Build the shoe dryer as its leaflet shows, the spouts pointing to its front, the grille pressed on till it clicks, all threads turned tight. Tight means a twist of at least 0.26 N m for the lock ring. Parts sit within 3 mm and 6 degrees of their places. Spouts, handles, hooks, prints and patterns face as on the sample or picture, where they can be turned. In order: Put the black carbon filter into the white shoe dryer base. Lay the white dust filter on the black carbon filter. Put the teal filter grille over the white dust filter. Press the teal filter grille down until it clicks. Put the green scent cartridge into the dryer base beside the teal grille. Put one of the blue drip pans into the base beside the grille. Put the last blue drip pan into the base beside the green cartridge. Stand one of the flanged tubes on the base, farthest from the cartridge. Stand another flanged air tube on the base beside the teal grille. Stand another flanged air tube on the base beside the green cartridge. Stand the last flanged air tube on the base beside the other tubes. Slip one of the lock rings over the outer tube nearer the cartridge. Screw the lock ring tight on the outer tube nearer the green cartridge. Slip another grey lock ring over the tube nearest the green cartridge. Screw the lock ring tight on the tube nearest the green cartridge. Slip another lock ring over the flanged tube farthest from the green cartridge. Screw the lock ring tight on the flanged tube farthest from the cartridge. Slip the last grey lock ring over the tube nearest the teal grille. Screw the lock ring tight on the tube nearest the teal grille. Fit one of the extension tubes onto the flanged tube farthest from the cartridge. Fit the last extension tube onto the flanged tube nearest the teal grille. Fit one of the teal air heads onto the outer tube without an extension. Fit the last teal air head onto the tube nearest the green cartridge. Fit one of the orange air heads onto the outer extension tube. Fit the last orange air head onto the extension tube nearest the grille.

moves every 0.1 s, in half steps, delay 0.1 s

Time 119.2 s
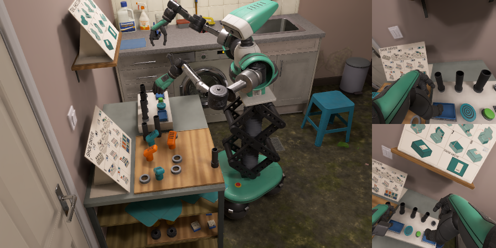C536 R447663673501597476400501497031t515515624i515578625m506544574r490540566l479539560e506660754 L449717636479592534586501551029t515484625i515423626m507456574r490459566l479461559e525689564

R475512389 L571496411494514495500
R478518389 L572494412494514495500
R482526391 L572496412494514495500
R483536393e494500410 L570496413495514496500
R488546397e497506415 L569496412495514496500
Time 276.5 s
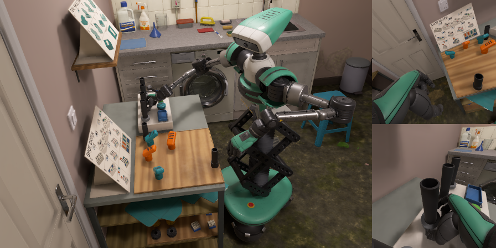C536 R419760656448583481467501594030t513517624i517578625m506545563r490543556l478542551e508715706 L541721502494598519596500528029t515484625i515423626m507456574r490459566l479461559e649682517

hold
Rt514533491i501468491
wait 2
R498500501t508517497i500483497
R498498501t501500500i501500500
Rt500499500i501501500
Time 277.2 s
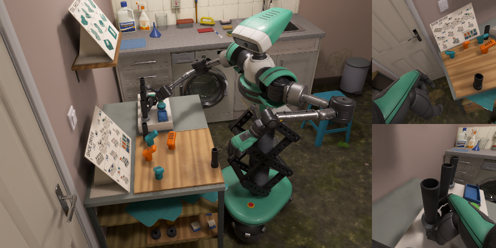C536 R419760656447583482470501595030t511516624i516578626m506545563r490543556l478542551e507716705 L541721502494598519596500528029t515484625i515423626m507456574r490459566l479461559e649682517

Rt501499500i501502500
Rt501499500i500502500
R500496500t502498500i500502500
R500478500t503491500i499508500m500499504r500498503l501498502
R506456501500498500500t505489501m500499506r500497504l500499503
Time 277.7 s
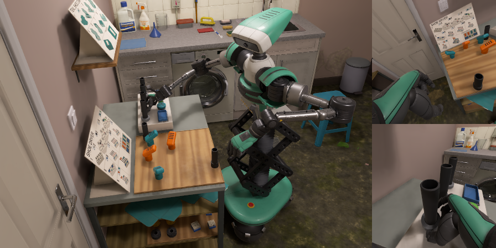C536 R419759656446583483472501596036t511513624i517582626m506545563r490543556l478542551e507716704 L541721502494598519596500528029t515484625i515423626m507456574r490459566l479461559e649682517

R534450502502486496500t503494501i499504500m500500506r500498506l500498505
R566456501504472492500m500500506l500499503e522474563
R583470484506464491500t500502500i499500500m500499505e524476559
R584478458506460491500m500499504r500500502l500500502e517484537
R576486434506460491500r500500502e507492512
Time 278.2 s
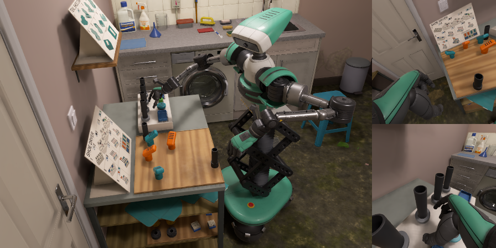C536 R432749654454586476454500589045t515505624i515587626m506544573r490540563l478540556e510711714 L541721502494598519596500528029t515484625i515423626m507456574r490459566l479461559e649682517

R569488425507460490500r500500502
R562486419508460491500r500500502l501500501
R556486424507464492500l501500501
R536490451504476495500
Rl500499501
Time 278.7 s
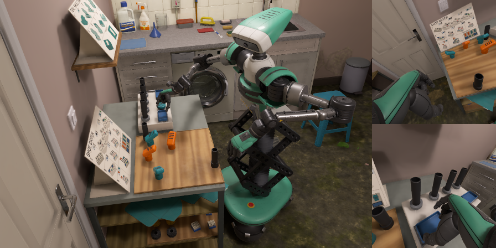C536 R449746635470590469427499569044t515506624i515588626m506543574r490540566l479540559e510710713 L541721502494598519596500528029t515484625i515423626m507456574r490459566l479461559e649682517

R502500499
R498500501500500500500
hold
Rt500498500i500503500m500500504r500500501
Rt500493500i502509500m499503521r500498512l501499504
Rt500486500i504512500m498525542r498512541l501501526
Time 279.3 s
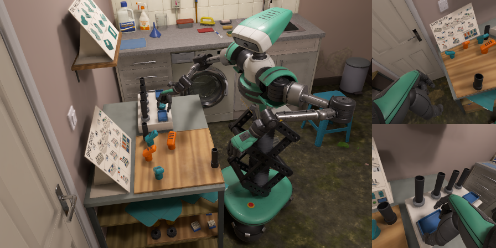C536 R450746634471590469426499567045t515506624i515588626m506543575r490540566l478539559e509711713 L541721502494598519596500528029t515484625i515423626m507456574r490459566l479461559e649682517

Rt500485498i505511499m498549543r496546553l497524546
Rt500489498i504509498m499557527r496564539l492559538
Rm500533509r500547514l492561515
Rm500518500r501525500l496536498
Rr501511498l500512495
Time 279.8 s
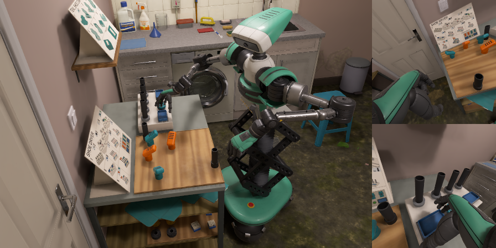C536 R450746634471590469426499567096t515488623i521605624m504599626r487596623l472589608e509711713 L541721502494598519596500528029t515484625i515423626m507456574r490459566l479461559e649682517

Rl501506497
hold
hold
hold
hold
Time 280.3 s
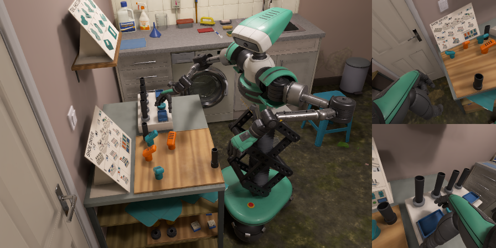C536 R450746634471590469426499567096t515487623i521606624m504606625r488607621l472604603e509711713 L541721502494598519596500528029t515484625i515423626m507456574r490459566l479461559e649682517

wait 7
R509486488502492499500t500509501i500491501m500495500r500496500l500497502
R518472474505484496500t500515501i500486501m500490500r500490500l500493504
R533468453506474495500t500516501i500485501m500487500r500488500l500491505e484488482
R545476437508468494500t500514500i500487500m500487500r500488500l500491504e481490474
R554484425508464494500t500513500i500487500m500487500r500488500l500489503e479496465
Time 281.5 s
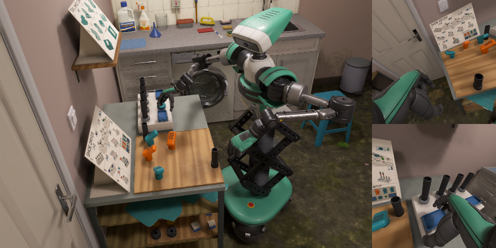C536 R455741627477592468418499557074t515503624i521590625m504594625r488596621l472595607e508709711 L541721502494598519596500528029t515484625i515423626m507456574r490459566l479461559e649682517

R555488422509462496500t500506500i500495500m500488500r500488500l500488501e479500458
R556490421509462496500t500505500i500495500m500494500r500489500l500497500e478500454
R556490421509462496500t500504500m500495500r500495500l500500499
R556492421509464496500t500503500i500498500m500500501r500496500l500498499
R556494421510464497500t501512499i500494500m500497500l500496500
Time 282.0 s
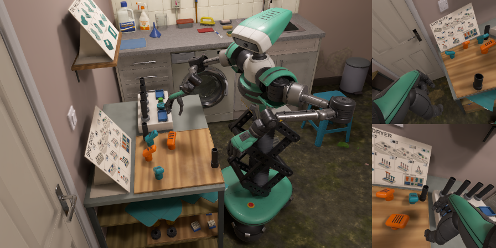C536 R469738607491595471404499527050t515514624i521579625m504581625r488581622l473585609e502709700 L541721502494598519596500528029t515484625i515423626m507456574r490459566l479461559e649682517

R558494420509462498500t500502500i500499500m500499500
R558496420509462498500t501510499i500494499m500495499e485492439
R556496421510464500500t500495501i500502500m500499500e487488435
R556496421510464500500e490490433
R558496420510462500500e496492431
